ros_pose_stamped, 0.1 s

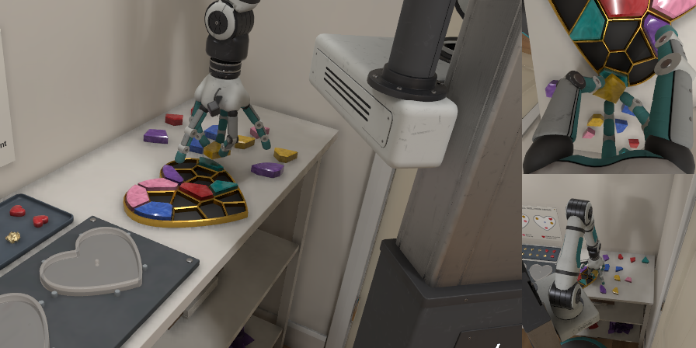R 371 297 59, 0 0 -100, 97 26 0, 33, tips 0 -24 146, 94 -30 143, 16 21 146, -14 19 147, -96 -31 142. Base. Camera -563 519 535, 83 -29 -48, -26 -96 12
pose: {position: {x: 0.3712, y: 0.2969, z: 0.0591}, orientation: {x: 0.609, y: 0.793, z: 0.000, w: 0.003}}
gripper: {position: 0.0328}
thumb: {thumb_x: 0.0000, thumb_y: -0.0238, thumb_z: 0.1464}
index: {index_x: 0.0939, index_y: -0.0305, index_z: 0.1429}
middle: {middle_x: 0.0157, middle_y: 0.0209, middle_z: 0.1464}
ring: {ring_x: -0.0136, ring_y: 0.0189, ring_z: 0.1467}
little: {little_x: -0.0956, little_y: -0.0310, little_z: 0.1419}
base: {forward: 0.0000, left: 0.0000, turn_left: 0.000}

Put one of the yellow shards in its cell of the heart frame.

pose: {position: {x: 0.3267, y: 0.3451, z: 0.0579}, orientation: {x: 0.475, y: 0.880, z: 0.011, w: 0.006}}
gripper: {position: 0.0178}
thumb: {thumb_x: 0.0000, thumb_y: -0.0184, thumb_z: 0.1439}
index: {index_x: 0.0934, index_y: -0.0306, index_z: 0.1428}
middle: {middle_x: 0.0123, middle_y: 0.0171, middle_z: 0.1444}
ring: {ring_x: -0.0104, ring_y: 0.0145, ring_z: 0.1442}
little: {little_x: -0.0935, little_y: -0.0302, little_z: 0.1431}
base: {forward: 0.0000, left: 0.0001, turn_left: 0.000}
